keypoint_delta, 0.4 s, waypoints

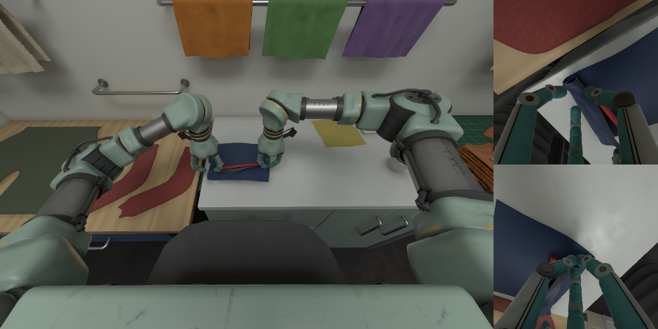R 80 489 386, 0 100 0, 1 0 -100, 0, tips 0 -6 148, 6 3 149, -9 5 150. L -136 485 371, 1 100 0, -2 0 100, 32, tips 0 24 147, 21 -12 146, -21 -12 146. Base. Head 0 52. Camera 969, 0 79 62, 100 0 0

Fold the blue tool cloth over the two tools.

R504485485500501524501501477t500520487i474485480m528484480 L500500500500500504500500495t500500500i501499500m500500500 B500500500
